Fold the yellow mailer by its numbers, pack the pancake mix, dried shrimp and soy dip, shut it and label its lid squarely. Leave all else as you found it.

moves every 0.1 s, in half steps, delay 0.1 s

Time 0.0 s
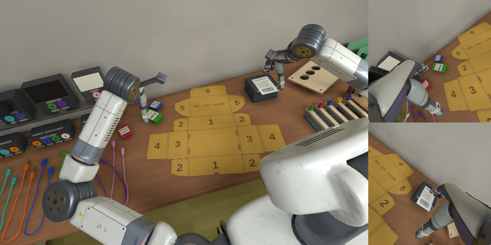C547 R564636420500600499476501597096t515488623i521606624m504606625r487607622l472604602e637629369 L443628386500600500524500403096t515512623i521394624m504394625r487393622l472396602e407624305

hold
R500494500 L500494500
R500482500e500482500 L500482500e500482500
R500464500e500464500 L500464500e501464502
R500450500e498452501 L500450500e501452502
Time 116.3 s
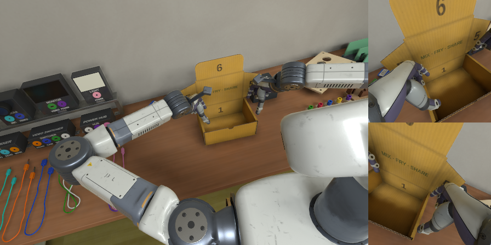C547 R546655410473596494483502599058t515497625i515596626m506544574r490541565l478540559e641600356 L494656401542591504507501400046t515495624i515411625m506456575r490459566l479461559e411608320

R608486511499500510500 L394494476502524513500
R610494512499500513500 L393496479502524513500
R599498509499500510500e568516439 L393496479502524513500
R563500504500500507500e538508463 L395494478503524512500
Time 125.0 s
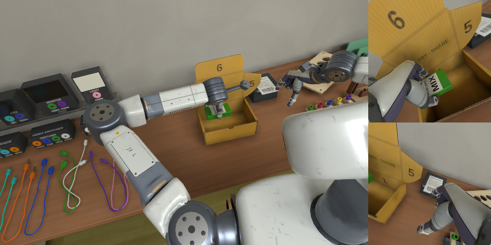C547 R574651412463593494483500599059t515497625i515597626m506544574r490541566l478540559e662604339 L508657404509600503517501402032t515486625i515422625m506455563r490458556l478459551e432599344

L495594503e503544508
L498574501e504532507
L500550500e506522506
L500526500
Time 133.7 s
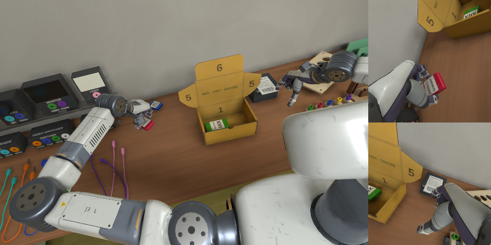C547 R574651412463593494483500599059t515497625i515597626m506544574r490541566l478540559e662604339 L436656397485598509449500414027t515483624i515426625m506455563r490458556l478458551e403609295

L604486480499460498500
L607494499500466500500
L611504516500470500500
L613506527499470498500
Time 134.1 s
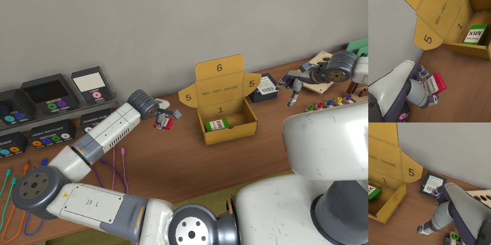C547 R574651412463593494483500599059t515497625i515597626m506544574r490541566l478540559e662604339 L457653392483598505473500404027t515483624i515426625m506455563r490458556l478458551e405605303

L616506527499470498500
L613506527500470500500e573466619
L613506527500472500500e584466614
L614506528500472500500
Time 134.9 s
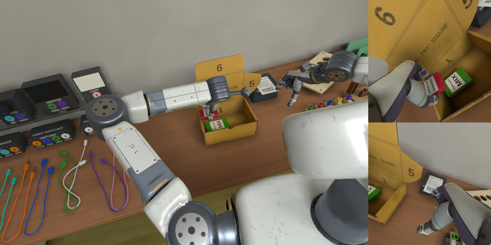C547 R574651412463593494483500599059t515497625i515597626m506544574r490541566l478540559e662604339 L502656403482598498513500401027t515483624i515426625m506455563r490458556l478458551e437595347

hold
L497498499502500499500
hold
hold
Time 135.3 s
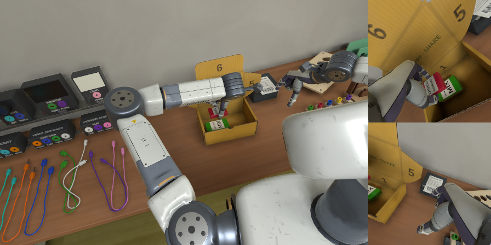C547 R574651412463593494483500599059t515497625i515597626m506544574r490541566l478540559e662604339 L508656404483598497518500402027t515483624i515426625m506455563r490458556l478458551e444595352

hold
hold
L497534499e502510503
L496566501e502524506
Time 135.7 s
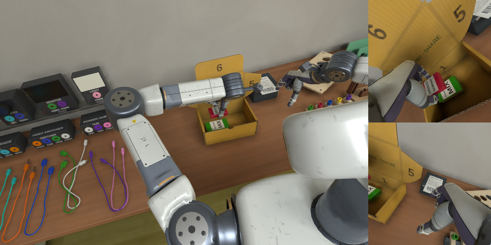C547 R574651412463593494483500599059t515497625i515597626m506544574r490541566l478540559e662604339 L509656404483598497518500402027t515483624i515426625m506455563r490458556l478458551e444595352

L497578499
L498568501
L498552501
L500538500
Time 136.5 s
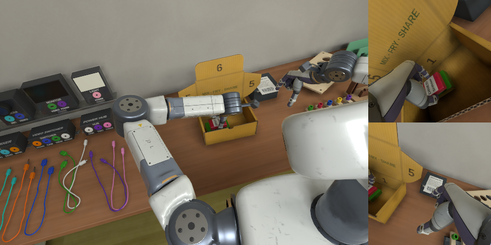C547 R574651412463593494483500599059t515497625i515597626m506544574r490541566l478540559e662604339 L508674404483598497518500402027t515483624i515426625m506455563r490458556l478458551e445604354

Lt500497500i500503500
Lt500501500i500499500r500501500
Lt500503500i500497500r500501500
Lt500505500i500495500
Lt500516500i500483500m500501505r500501504l500501504
Lt500514500i500484500m500500506l500501503
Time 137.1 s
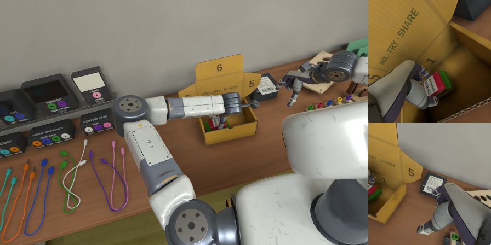C547 R574651412463593494483500599059t515497625i515597626m506544574r490541566l478540559e662604339 L508675404483598497518500402035t515488624i515421626m506455563r490458556l478458551e445604354

Lm500500506r500501507l501502505
Lm500500506l500500503
Lr500500504l500499503
Lm500500503r500500502l500500502
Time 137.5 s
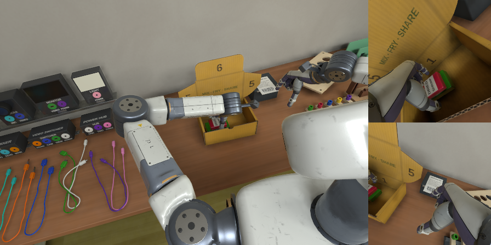C547 R574651412463593494483500599059t515497625i515597626m506544574r490541566l478540559e662604339 L508674404483598497518500402054t515500624i515407626m506456573r490460564l478460557e445604354

Lr500500502
L500492500
L501452497l501500501e493472493
L499410496e488450486
L491392489499502498500l500500501e480444477
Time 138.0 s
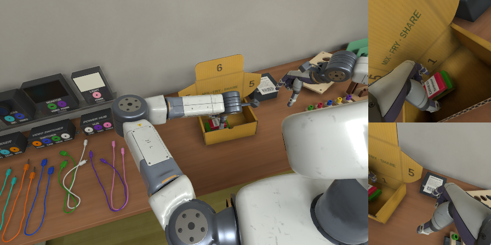C547 R574651412463593494483500599059t515497625i515597626m506544574r490541566l478540559e662604339 L508671404483598497518500402054t515500624i515407626m506456574r490460566l478460558e444603353

L476404485500504500500l500501501e468454469
L441438476500510500500e438474450
L410474468498514501500e414496430
L391496461498518501500e399514411
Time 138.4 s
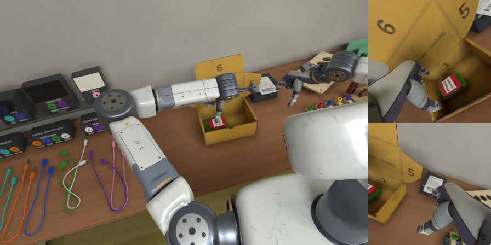C547 R574651412462592494483500599059t515497625i515597626m506544574r490541566l478540559e662604339 L500652401483598498513500401054t515500624i515407626m506456574r490460566l479461560e432594343

L387500459500520500500e399524396
L390498464500520500500e409524390
L393498467500518500500
L393498467500518500500
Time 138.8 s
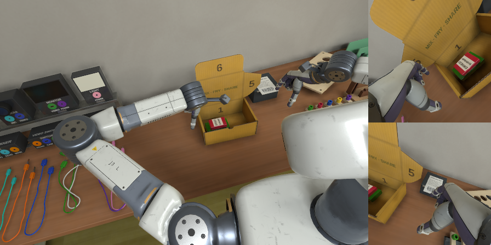C547 R574651412463593494483500599059t515497625i515597626m506544574r490541566l478540559e662604339 L480652394482598500501500400054t515500624i515407626m506456574r490460566l479461560e417597327

L390502464498520501500
L387502462499520503500
L388502468501520502500
L398502486501518502500
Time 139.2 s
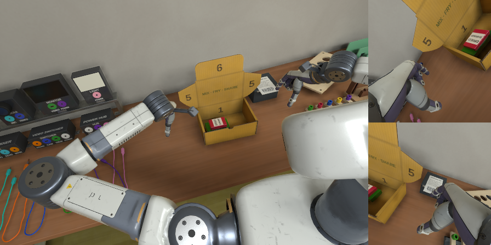C547 R574651412463593494483500599059t515497625i515597626m506544574r490541566l478540559e662604339 L458652387482598502488500401054t515500624i515407626m506456574r490460566l479461560e405605303

L413504509500518500500
L439508552498514501500
L458510589499512503500
L475512612501512502500e518472582
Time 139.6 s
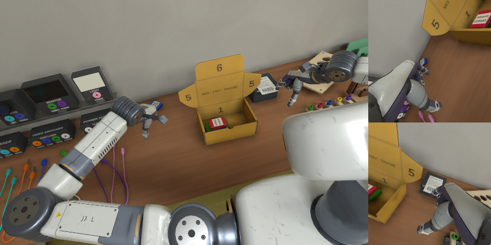C547 R574651412463593494483500599059t515497625i515597626m506544574r490541566l478540559e662604339 L441653388482598504476500403054t515500624i515407626m506456574r490460566l479461560e402610291

L477514615501512502500e524470587
L476512614501512502500
L478512612501510502500
L478512617502510499500
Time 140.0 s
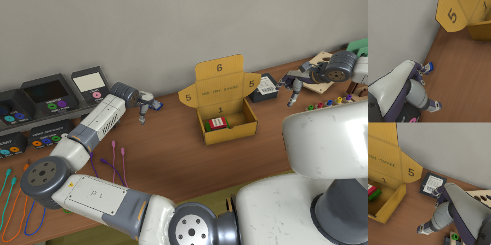C547 R574651412463593494483500599059t515497625i515597626m506544574r490541566l478540559e662604339 L435655411482598506468499405054t515500624i515407626m506456574r490460566l479461560e407604309

L482516619500512500500
L491524618501514502500
L503538610501516502500
L507554595501516502500e576532591
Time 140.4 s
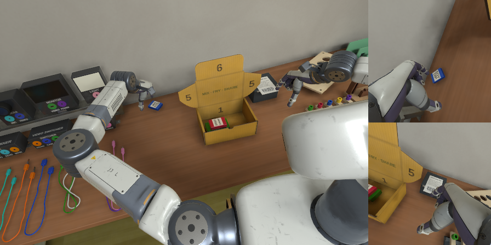C547 R574651412463593494483500599059t515497625i515597626m506544574r490541566l478540559e662604339 L432659434483598507460499408054t515500624i515407626m506456574r490460566l479461560e417605329

L512564576501514502500
L508546545
L505520518
hold
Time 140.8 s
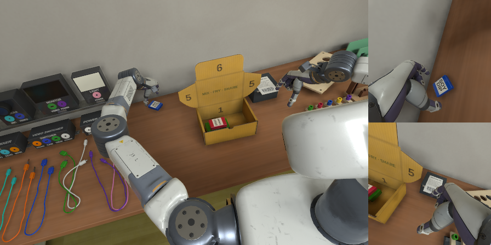C547 R574651412463593494483500599059t515497625i515597626m506544574r490541566l478540559e662604339 L433670450483598509452499412054t515500624i515407626m506456574r490460566l479461560e431613345

L502498499
hold
hold
L503524501502502499500t500495500i500505500
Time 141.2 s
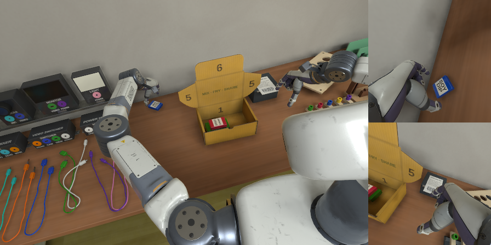C547 R574651412463593494483500599059t515497625i515597626m506544574r490541566l478540559e662604339 L433669450482598509452500412054t515500624i515407626m506456574r490460566l479461560e431613345

L506544501i500509500
L503550501t500495500i500504500
L501538502t500495500i500504500
L500530500t500495500
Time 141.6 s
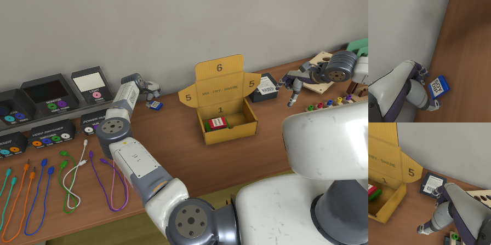C547 R574651412463593494483500599059t515497625i515597626m506544574r490541566l478540559e662604339 L434676450483598510452500412046t515496624i515413626m506456574r490460566l479461560e432616345

L502528499i500504500
L500516500i500501500
Lt500496500i500504500
L500502500t500499500i500499500
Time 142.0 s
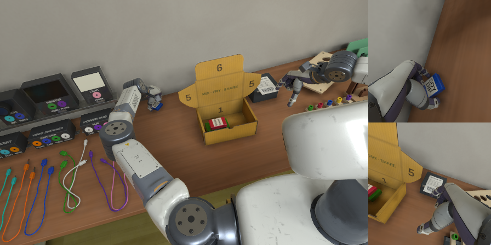C547 R574651412463593494483500599059t515497625i515597626m506544574r490541566l478540559e662604339 L434681450483598510452501412040t515491624i515417626m506456574r490460566l479461560e432619346

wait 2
Lt501501500
Lt501496500i500504500
hold
Li500505500
Lt500496500i500505500
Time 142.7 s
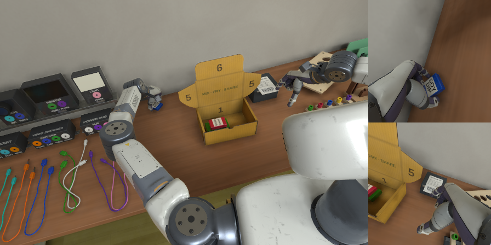C547 R574651412463593494483500599059t515497625i515597626m506544574r490541566l478540559e662604339 L434681450483598510452500413035t515488624i515419626m506456574r490460566l479461560e432619346

Lt500496500i500505500
Lt500496500i500505500
Lt501496500i501506500
Lt501496500i501506500
Lt501499500i501502500
Lt501494500i501507499m500500499r500500499l500500499
Lt501489499i501511498m500500497r500500497l501500497
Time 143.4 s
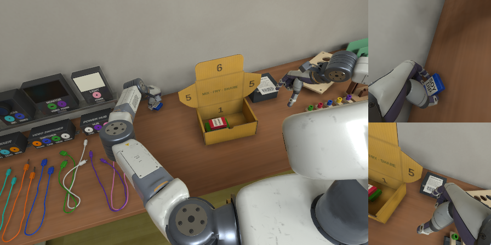C547 R574651412463593494483500599059t515497625i515597626m506544574r490541566l478540559e662604339 L434681450483598510452501412029t515484624i515424626m506456574r490460566l479461560e432619346

Lt501487498i501514497
Lt501487498m500500497r500500497l501499497
Lt501486498i501514498m500500497r500500497
L500498500m500500497r500500497l500500498
L498476501m500500497r500500497l500500498
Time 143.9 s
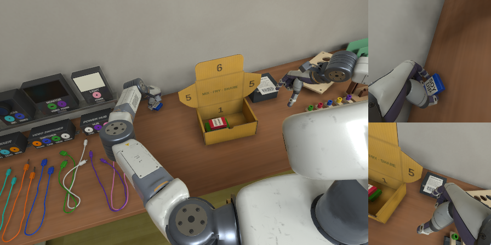C547 R574651412463593494483500599059t515497625i515597626m506544574r490541566l478540559e662604339 L434681450483598510452500412027t515483624i515426625m506456569r490460562l479460556e432619346

L500450500t501487498i501511498m500500497r500500497l500500498
L503424493500498500500t501492499i501507499m500500497l500499498e482454488
L507416478500496500500t501493499i501506499m500499498r500499499
L515428450500490500500t501492499i502508499l500499499
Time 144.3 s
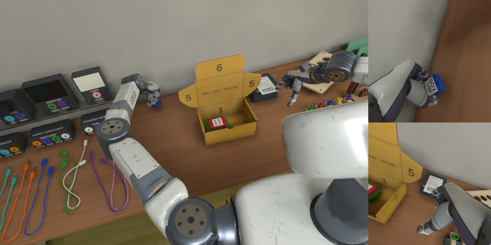C547 R574651412463593494483500599059t515497625i515597626m506544574r490541566l478540559e662604339 L434673450483598510452500412027t515483624i514426626m506456566r490460559l479460553e430615344

L524454420500484500500t500489498i501510498r499499499
L530472399500482500500i501512498m500500499r499499499l500499499
L534476394500480500500t500487498i501513497r500499499
L538476397499480498500t501486498i502514497m500500499r500499499e453474421
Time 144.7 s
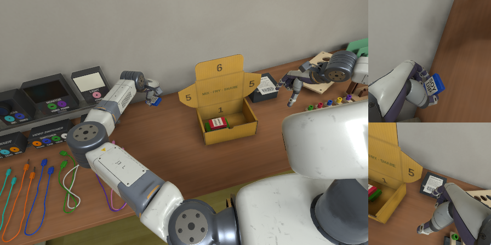C547 R574651412463593494483500599059t515497625i515597626m506544574r490541566l478540559e662604339 L438662436481598509460501408028t515483624i515426626m506455564r490459558l478459552e418605331

L540474400499480498500m500500499r500499499
L539476398499480498500
L538478394497478499500r500499499
L538480394497478499500
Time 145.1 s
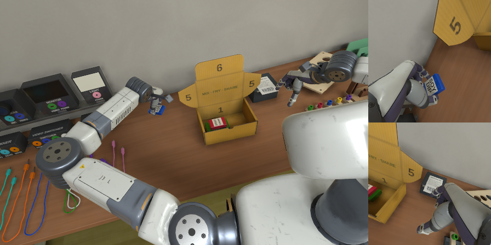C547 R574651412463592494483500599059t515497625i515597626m506544574r490541566l478540559e662604339 L445657415481598506473501404028t515483624i515426625m506455563r490458557l478458551e410602316

L541480399497478499500
L555486423497480499500
L573490455498484501500e511480524
L593498489498486501500e528466565
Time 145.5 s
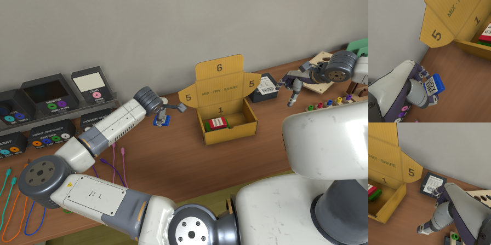C547 R574651412463593494483500599059t515497625i515597626m506544574r490541566l478540559e662604339 L454653395481598503488501401028t515483624i515426625m506455563r490457556l478458551e406603306

L608502511498486501500e548460595
L617506522497488499500e565464610
L617506526499488498500e578468612
L616504524500488500500
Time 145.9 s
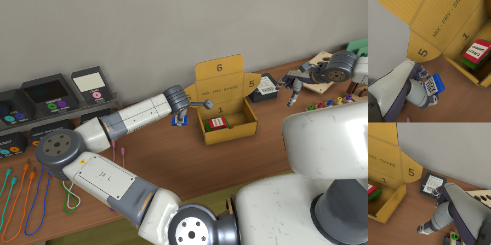C547 R574651412463593494483500599059t515497625i515597626m506544574r490541566l478540559e662604339 L474654395480598501498500400028t515483624i515426625m506455563r490457556l478458551e414596323

L614504521500488500500
L614504521500488500500
L614504524500488500500e604486582
L616504527500488500500e611486575
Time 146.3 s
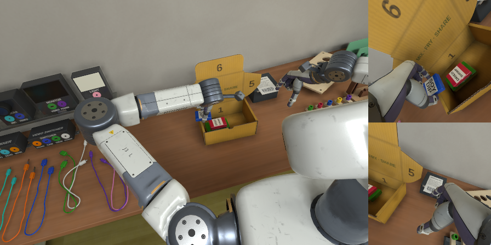C547 R574651412463593494483500599059t515497625i515597626m506544574r490541566l478540559e662604339 L497654400480598499506500400028t515483624i515426625m506455563r490457556l478458551e432592343

L616504527500488500500e615492566
L617506526502490499500e617502558
L612504525502490499500e612506546
L573504517e575504527
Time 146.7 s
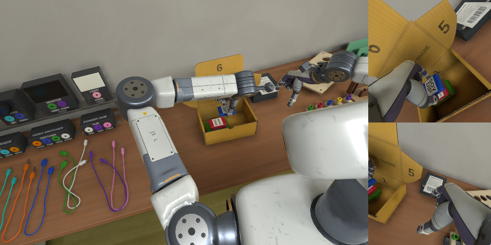C547 R574651412463593494483500599059t515497625i515597626m506544574r490541566l478540559e662604339 L520655405480598497514500401028t515483624i515426625m506455563r490457556l478458551e455591356

L530502506
hold
hold
hold
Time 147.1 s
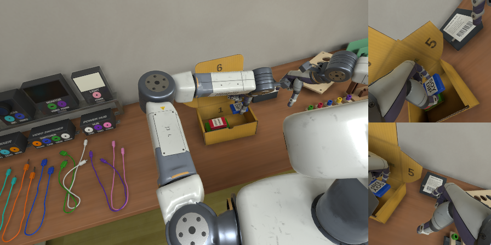C547 R574651412463593494483500599059t515497625i515597626m506544574r490541566l478540559e662604339 L530656407480598497517500401028t515483624i515426625m506455563r490457556l478458551e465591360

L499540503500498500500
L498582504
L497604502
L498592504t502485498e509548511
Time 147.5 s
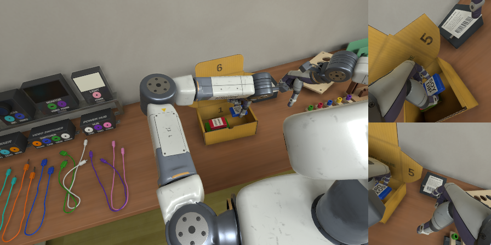C547 R574651412463593494483500599059t515497625i515597626m506544574r490541566l478540559e662604339 L530664408480598497518500402028t515483624i515426625m506455563r490457556l478458551e465596361

L498574501e510538508
L500552500500500500500e508524505
L500528500
hold
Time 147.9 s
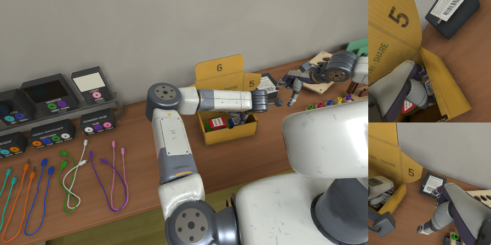C547 R574651412463593494483500599059t515497625i515597626m506544574r490541566l478540559e662604339 L529680408480598497518500402027t515483624i515426625m506455563r490457556l478458551e467604363

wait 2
Rt500503500i500497500 Lt501489498i501510498
Lt500496500i500503500
Rt500503500i500497500 Lt500501500i500499500
Rt500502500i500498500r500500499 Lt500503500i500497500
Rt500510501i500490501m500500498r500500497l501500499 Lt500505500i500495500
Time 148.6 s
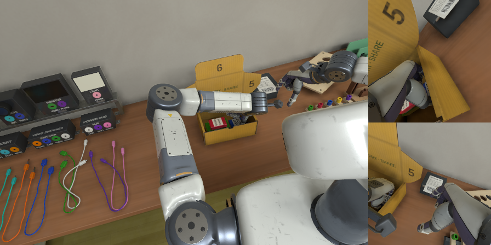C547 R574651412463593494483500599053t515500625i515593626m506544574r490541566l478540559e662604339 L529680408481598497518500402030t515485625i515425626m506455563r490457556l478458551e467604363

Rt500502500i500498500m500499500r500499500l501500500 Lt500516500i500482500m500501505r500502503l501502502
Rt500507500i500493500m500500498r500500499l501500499 Lt500518500i500475499m500502507r500502506l500501503
Rt500498499i500502499m500500501r500500501l500500501 Lt500511499i501477497m500501507r500500505l500502506
Rt500495499i500505499 Li500495499m500500506r500500503
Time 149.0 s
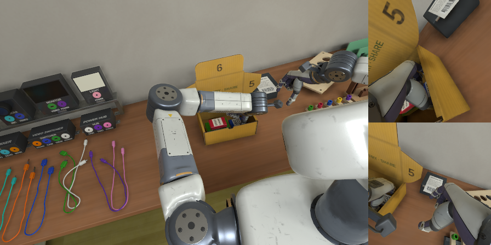C547 R574651412463593494483500599043t515507625i515586626m506544573r490540565l479540558e662604339 L529680408481598497518500402057t515501625i515403625m506457569r490459560l478460554e467604363

Li500504501r500500502l500500503
Ri500504500 Lm500500503r500500502l501500502
Li500503501r500500502
Lr500500502
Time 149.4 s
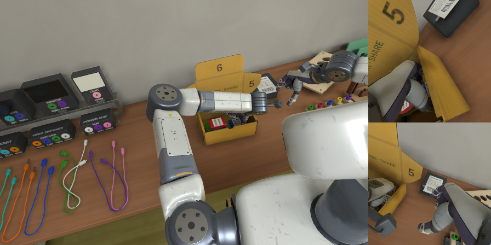C547 R574651412463593494483500599052t515501624i515593626m506544574r490540566l479540559e662604339 L529680408481598497518500402057t515502624i515403626m506457574r490459564l479461559e467604363

Lt500500501l500500501
L499492498r500501501
L499454498r500501501
L499410498
L492388495499500498500e477438484
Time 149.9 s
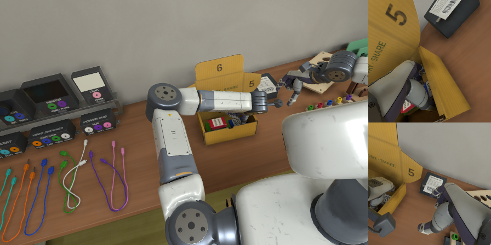C547 R574651412463593494483500599052t515501624i515593626m506544574r490540566l479540559e662604339 L529677408480598497518500402057t515503625i515404626m506457574r490460565l479461560e467603363

L482390490499500496500e467440479
L460412486501502490500e437456469
L440436484503504483500e408474458
L416466481506504472500
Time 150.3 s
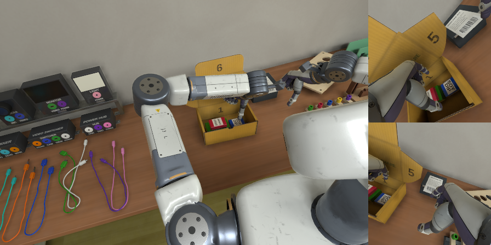C547 R574651412463592494483500599052t515501624i515593626m506544574r490540566l479540559e662604339 L524655406485599497517500401057t515502625i515404626m506457574r490460566l479461560e454591356

R493500500 L399486477508506464500
R459502496500500493500 L393498475508506461500
R425508492501500487500 L391500476508506461500
R405512490502500484500e431480559 L392502477508506461500e379544374
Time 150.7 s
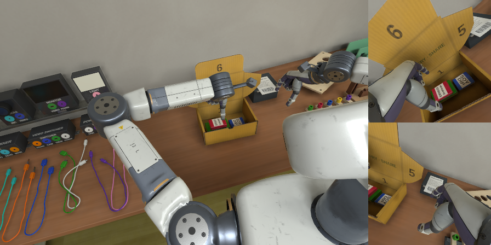C547 R569651412465593494483500598052t515501624i515593626m506544574r490540566l479540559e657603344 L506652402509600503513502401057t515502625i515404626m506457574r490460566l479461560e425598338

R405516490502500484500e424478559 L389502477507506460500
R407514489502502484500e417478556 L389502477507506460500
R411514489501502487500 L389504477507506460500
R428522492502500489500 L389506477509506458500
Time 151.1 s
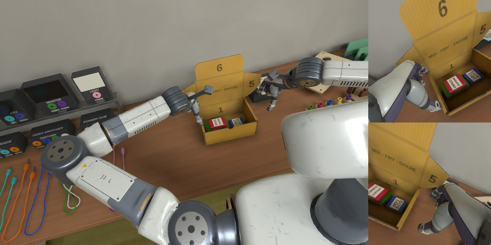C547 R551654410475597495483501599052t515501624i515593626m506544574r490540566l479540559e641599355 L485652397536593507510504401057t515502625i515404626m506457574r490460566l479461560e407607309

R450528497502500492500 L398506479508506461500
R476522496 L432504487508504476500
L473500496503502491500
R501500502
